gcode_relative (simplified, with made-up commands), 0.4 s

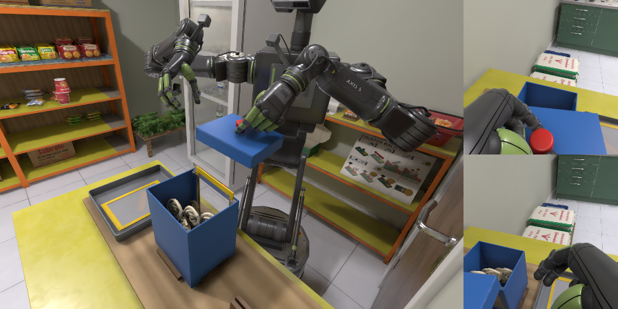R 428 -256 1160, 30 50 -81, 86 -51 0, 49, tips 15 15 124, 24 79 125, 6 79 125, -10 40 66, -22 39 59. L 468 -95 1133, 3 -64 -77, -100 -3 0, 9, tips 18 -30 124, 15 -64 125, 7 -45 63, -10 -43 56, -22 -42 51. Base. Camera 972 16 1360, -83 -21 -51, -28 96 5

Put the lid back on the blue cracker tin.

T1 G91 G1 X-5.1 Y-4.2 Z3.0 A0.0 B0.0 C0.0 S49.6
T2 G91 G1 X85.5 Y-24.5 Z-9.4 A-0.7 B-1.3 C-2.1 S0.0
T2 M100 (thumb) -1.5 -0.3 -0.7
